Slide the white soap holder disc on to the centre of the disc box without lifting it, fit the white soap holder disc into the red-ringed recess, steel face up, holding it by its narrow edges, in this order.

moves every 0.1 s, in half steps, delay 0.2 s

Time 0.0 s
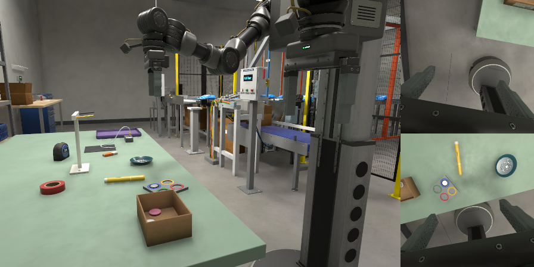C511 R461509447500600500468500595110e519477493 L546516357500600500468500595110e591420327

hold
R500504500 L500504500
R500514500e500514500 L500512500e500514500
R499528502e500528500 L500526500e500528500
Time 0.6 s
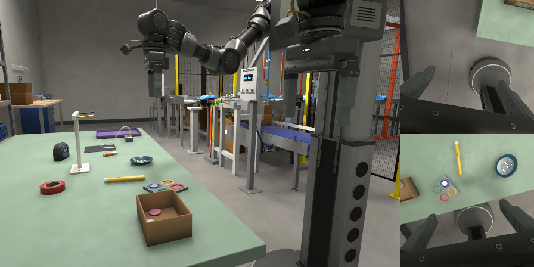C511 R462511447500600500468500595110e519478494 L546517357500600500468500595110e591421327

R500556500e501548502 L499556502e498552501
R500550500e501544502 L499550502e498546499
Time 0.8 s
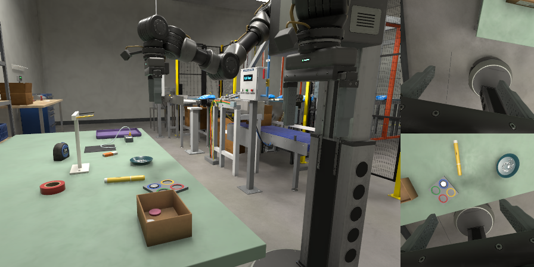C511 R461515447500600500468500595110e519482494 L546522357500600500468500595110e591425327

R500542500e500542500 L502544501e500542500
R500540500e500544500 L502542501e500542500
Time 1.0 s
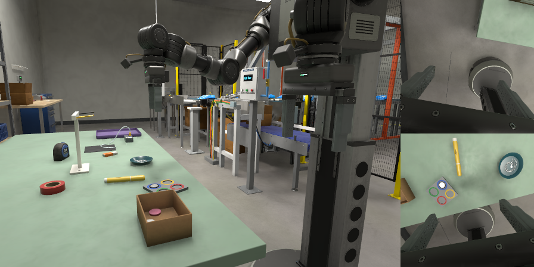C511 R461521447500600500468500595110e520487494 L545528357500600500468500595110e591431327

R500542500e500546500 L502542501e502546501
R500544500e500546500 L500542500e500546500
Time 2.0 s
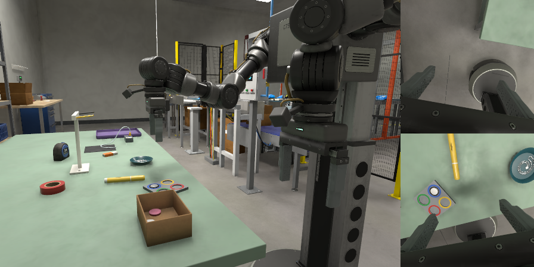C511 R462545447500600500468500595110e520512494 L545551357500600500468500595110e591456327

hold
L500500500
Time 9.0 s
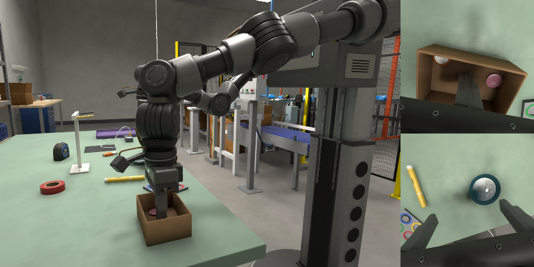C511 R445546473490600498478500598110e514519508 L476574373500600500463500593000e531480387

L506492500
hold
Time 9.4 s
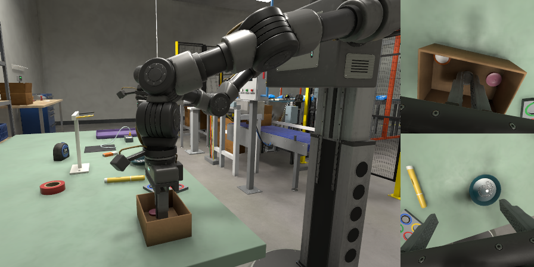C511 R444546473490600498478500598110e514519508 L476573373500600500463500593020e532478384

hold
hold
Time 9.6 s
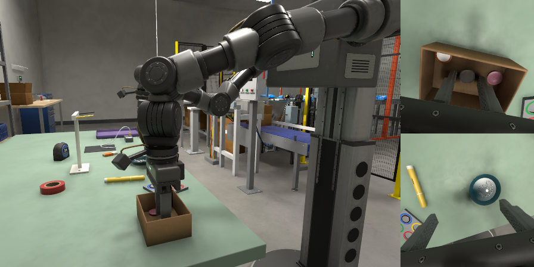C511 R445546473490600498478500598110e514519508 L477573373500600500463500593038e532478383

hold
L500502500
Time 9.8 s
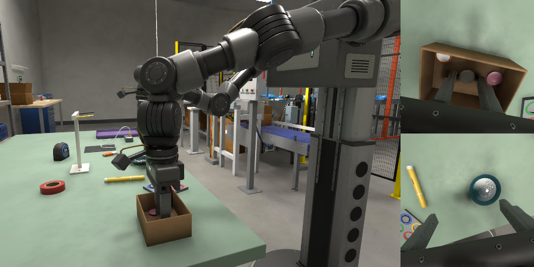C511 R444546473490600498478500598110e514519508 L477573373500600500463500593038e532478383

L500506500
L500508500
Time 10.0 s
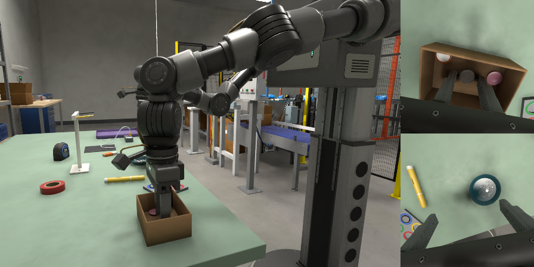C511 R444546473490600498478500598110e514519508 L477573373500600500463500593038e532478383

L500508500
hold
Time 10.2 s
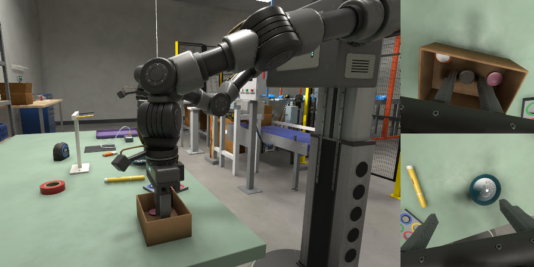C511 R444546473490600498478500598110e514519508 L477573373500600500463500593038e532478384

hold
hold
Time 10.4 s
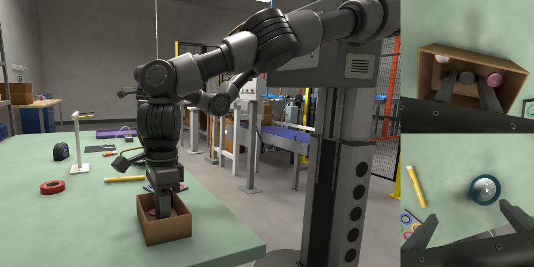C511 R444546473490600498478500598110e514519508 L477574373500600500463500593038e532479384

L501500498500500500486
hold
hold
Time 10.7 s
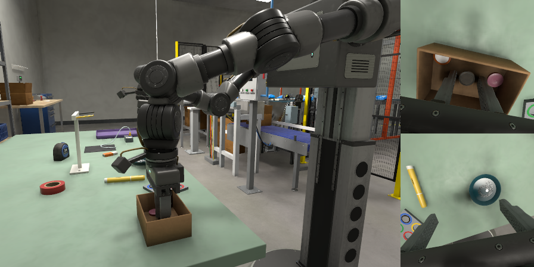C511 R444546473490600498478500598110e514519508 L477574373500600500463500593038e532479385

hold
hold
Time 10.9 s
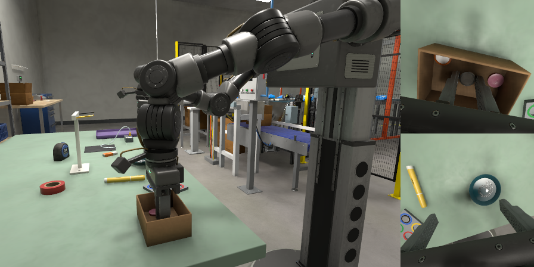C511 R444546473490600498478500598110e514519508 L477574373500600500463500593027e532479385

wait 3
L502480501
L501460502
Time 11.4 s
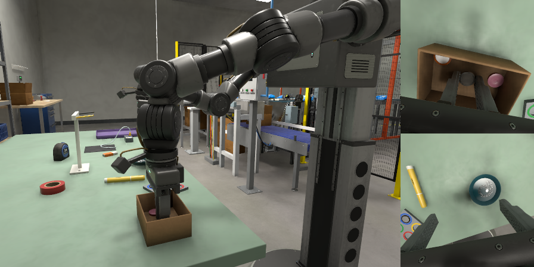C511 R444546473490600498478500598110e514519508 L477574373500600500463500593027e532479385

L499434510
L503424526
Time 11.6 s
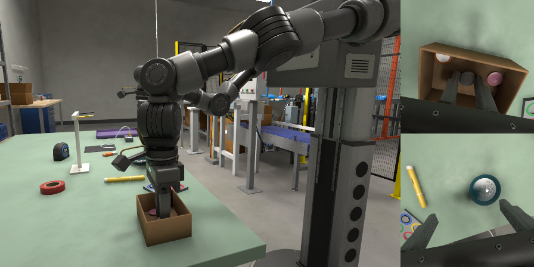C511 R444546473490600498478500598110e514519508 L477572373500600499463501593027e532478383

L505434557e504446472
L507458589
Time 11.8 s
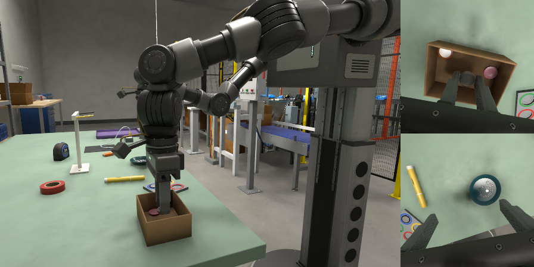C511 R444546473490600498478500598110e514519508 L477563375500600499463500593027e533470377

L508480608
L506492614
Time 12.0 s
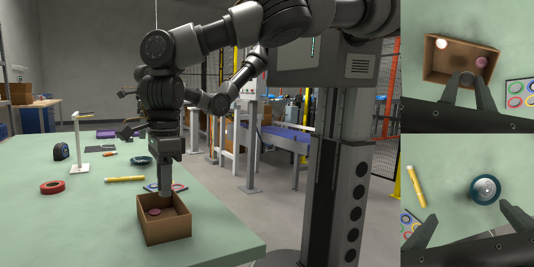C511 R445546473490600498478500598110e514519508 L478558383500600499463501593027e533466376

L508500616
L508504614
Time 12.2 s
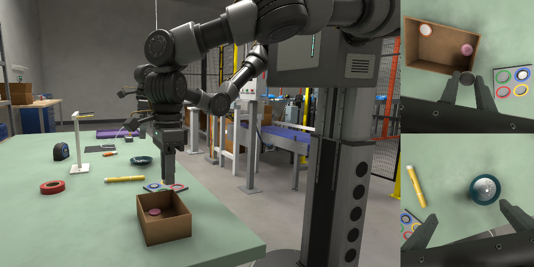C511 R444546473490600498478500598110e514519508 L478557395500600499463501593027e532466378

L508520606
L507536595e487524555
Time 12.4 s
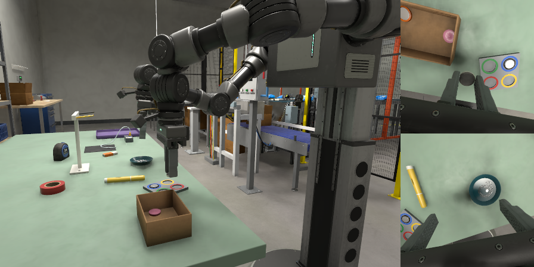C511 R444546473490600498478500598110e514519508 L479557404500600499463501593027e531466381

L505554564e491532547
L502562532e496536536
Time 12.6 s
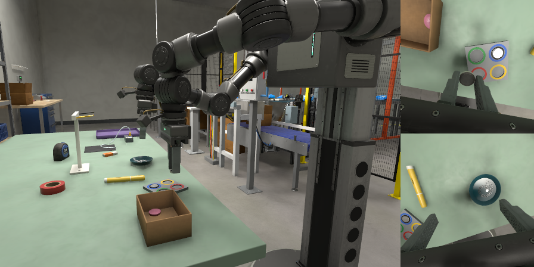C511 R444546473490600498478500598110e514519508 L480560414500600500463500593027e529468386

L500550508
L501534502
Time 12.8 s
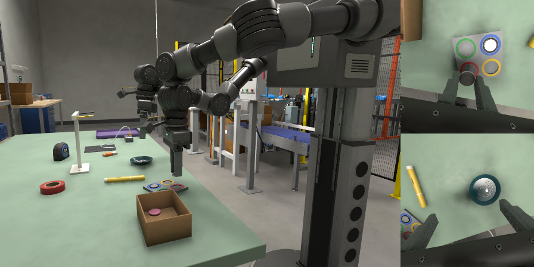C511 R444546473490600498478500598110e514519508 L480566420500600499463501593027e528471392

hold
hold
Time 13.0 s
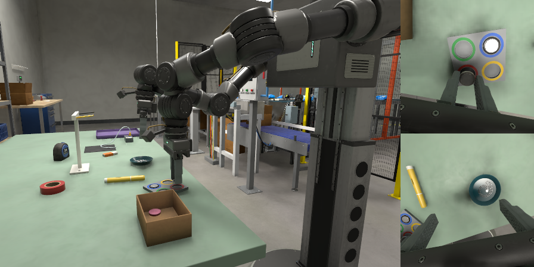C511 R444546473490600498478500598110e514519508 L480570421500600500463500593027e528475394

L500498500
hold
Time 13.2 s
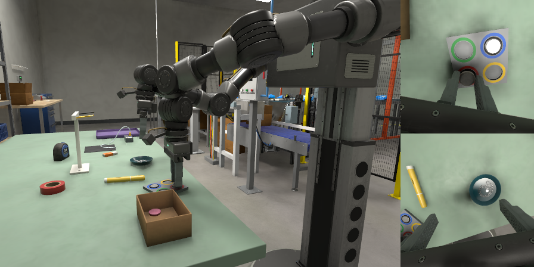C511 R444546473490600498478500598110e514519508 L480572421500600500463500593027e528476395

hold
L500502500
L500506500
L499508502
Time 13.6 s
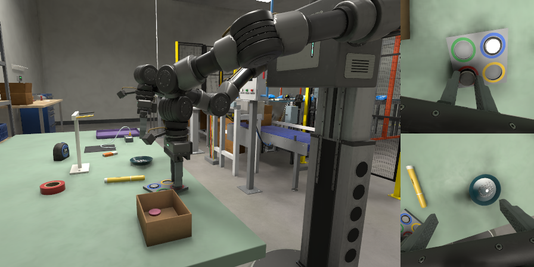C511 R444546473490600498478500598110e514519508 L480572421500600500463500593027e528476395

L499508502
L499508502
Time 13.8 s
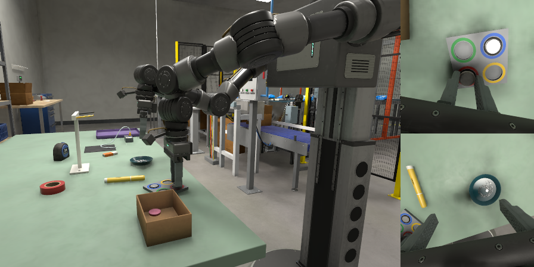C511 R444546473490600498478500598110e514519508 L480572421500600500463500593027e528477395

L500508500
L500506500
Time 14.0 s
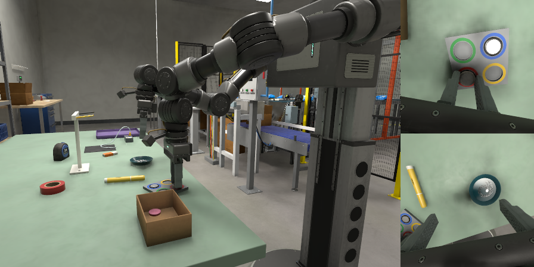C511 R444546473490600498478500598110e514519508 L480573421500600500463500593027e528477396

L500506500
L500500500
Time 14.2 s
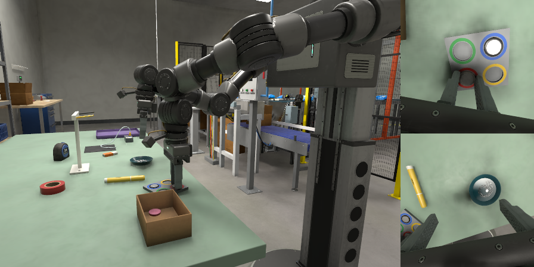C511 R444546473490600498478500598110e514519508 L480574421500600500463500593027e528478396

hold
hold
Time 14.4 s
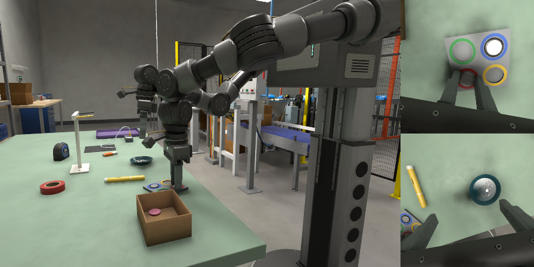C511 R445546473490600498478500598110e514519508 L480574421500600500463500593027e528478396

hold
hold
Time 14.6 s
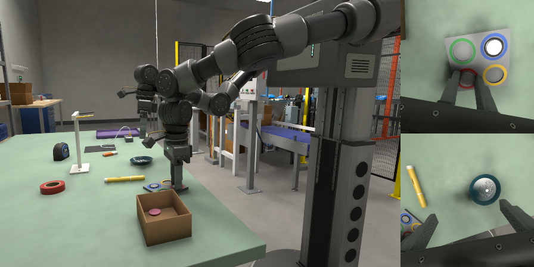C511 R444546473490600498478500598110e514519508 L480574421500600500463500593027e528478396

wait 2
L502498501500500500510
L502498501500500500507
L500500500
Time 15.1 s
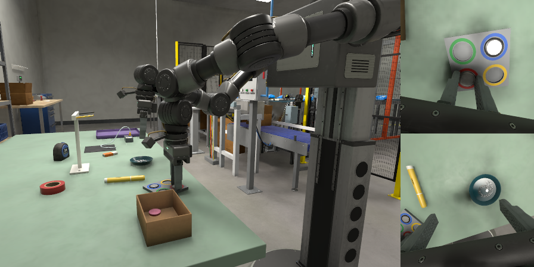C511 R444546473490600498478500598110e514519508 L480574421500600500463500593027e528478396

hold
L500498500
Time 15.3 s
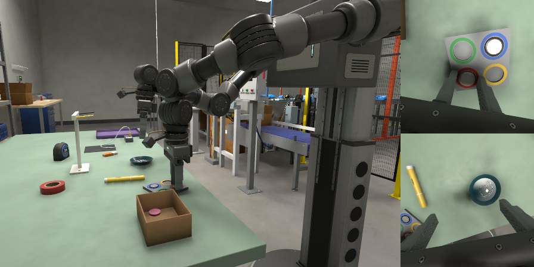C511 R444546473490600498478500598110e514519508 L480574421500600500463500593034e528478396

L500490500
L500482500
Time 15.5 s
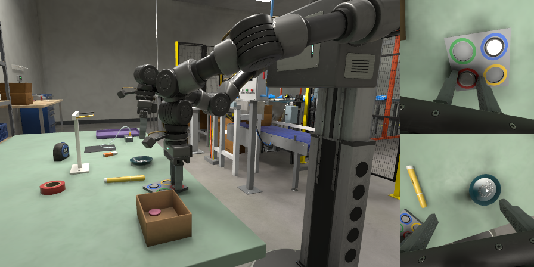C511 R444546473490600498478500598110e514519508 L480574421500600500463500593034e528478396

L500466500
L502452501
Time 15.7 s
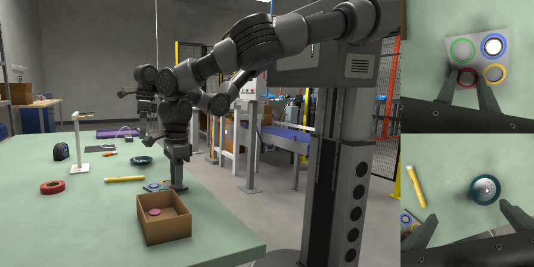C511 R444546473490600498478500598110e514519508 L480573421500600500463500593034e528478396

L504434501
L508426502500500500531
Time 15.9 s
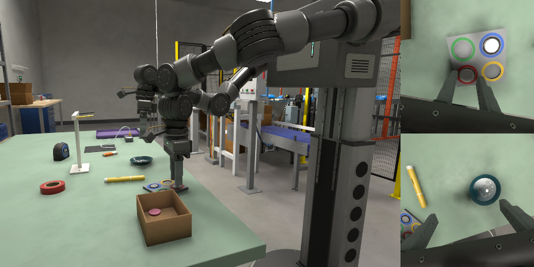C511 R444546473490600498478500598110e514519508 L480569421500600500463500593034e528476394

L509424505e498438479
L511432505501500498540e500440484
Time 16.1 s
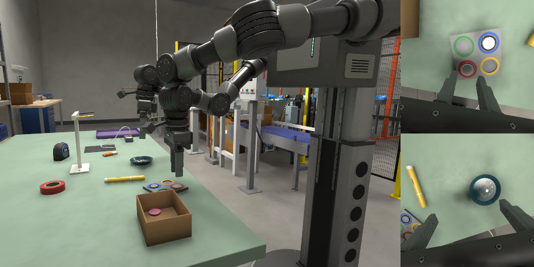C511 R444546473490600498478500598110e514519508 L480562421500600500463500593034e528472392

L510444503501500498539e499448489
L508460502e498464493
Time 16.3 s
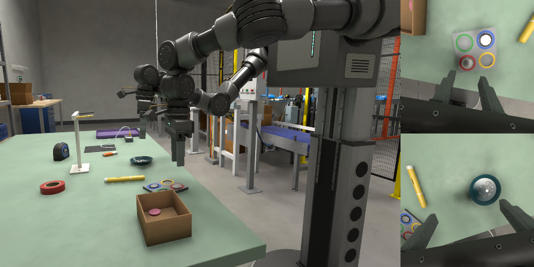C511 R444546473490600498478500598110e514519508 L481555422499600500463500593048e528466389

L504478501e501474498
Le500494500
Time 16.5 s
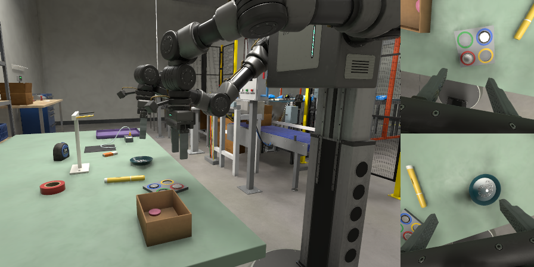C511 R444546473490600498478500598110e514519508 L482549422500600500463500593077e528461388

hold
hold
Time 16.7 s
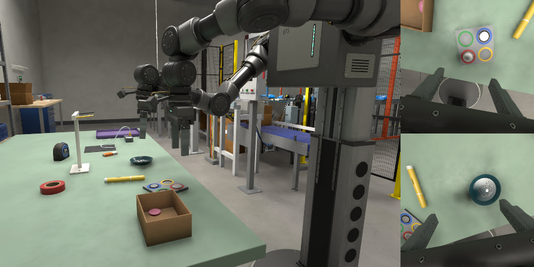C511 R444546473490600498478500598110e514519508 L483548422500600500463500593080e528458388

hold
hold
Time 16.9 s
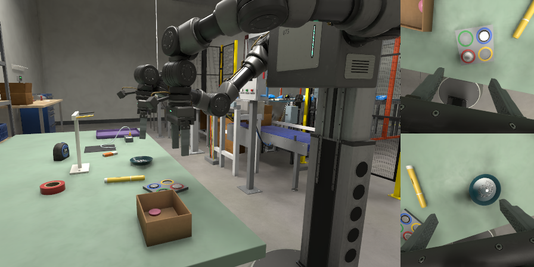C511 R444546473490600498478500598110e514519508 L483548422500600500463500593080e528458388

L502500501
hold
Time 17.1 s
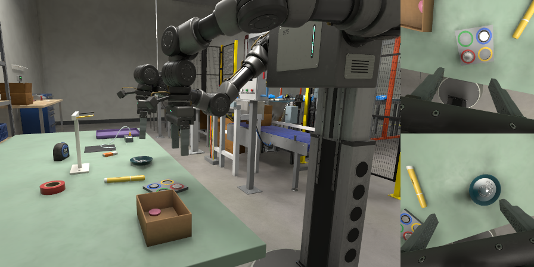C511 R444546473490600498478500598110e514519508 L483548422500600500463500593080e528458388

hold
hold
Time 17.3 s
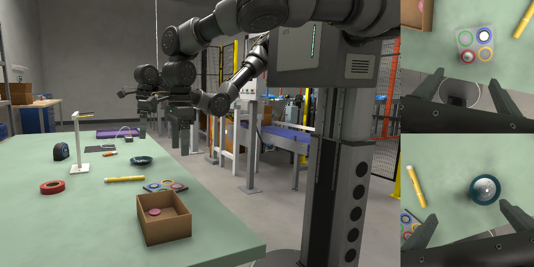C511 R444546473490600498478500598110e514519508 L483548422500600500463500593080e528458388

hold
hold
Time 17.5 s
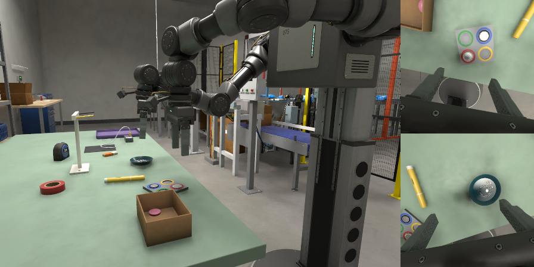C511 R444546473490600498478500598110e514519508 L483548422500600500463500593080e528458388

hold
hold
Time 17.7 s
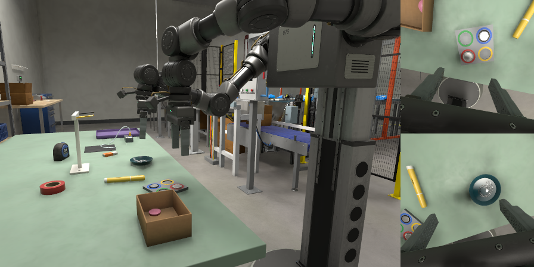C511 R444546473490600498478500598110e514519508 L483548422500600500463500593080e528458388

done
